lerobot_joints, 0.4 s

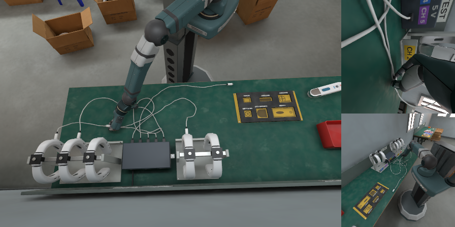R joints 101 85 60 -22 -60, -109 -731 10, -61 -38 -69, 53 -84 0, 1, tips 14 35 124, 16 58 126, 6 44 67. Torso joints 716. Base. Camera 361 -732 989, -21 25 -94, 82 57 -3
{"j1.pos": 101.4, "j2.pos": 85.0, "j3.pos": 60.5, "j4.pos": -21.8, "j5.pos": -59.9, "grip.pos": 1, "thumb_x.pos": 14.1, "thumb_y.pos": 34.9, "thumb_z.pos": 124.0, "index_x.pos": 16.1, "index_y.pos": 58.4, "index_z.pos": 125.6, "middle_x.pos": 6.4, "middle_y.pos": 43.8, "middle_z.pos": 66.5, "t1.pos": 716.0, "forward.pos": 0.0, "left.pos": 0.0, "turn_left.pos": 0.0}

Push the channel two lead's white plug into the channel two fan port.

{"j1.pos": 101.4, "j2.pos": 81.5, "j3.pos": 64.0, "j4.pos": -21.8, "j5.pos": -59.9, "grip.pos": 0, "thumb_x.pos": 15.1, "thumb_y.pos": 41.2, "thumb_z.pos": 122.2, "index_x.pos": 17.1, "index_y.pos": 51.8, "index_z.pos": 123.3, "middle_x.pos": 6.4, "middle_y.pos": 44.8, "middle_z.pos": 64.1, "t1.pos": 716.0, "forward.pos": 0.0, "left.pos": 0.0, "turn_left.pos": 0.0}
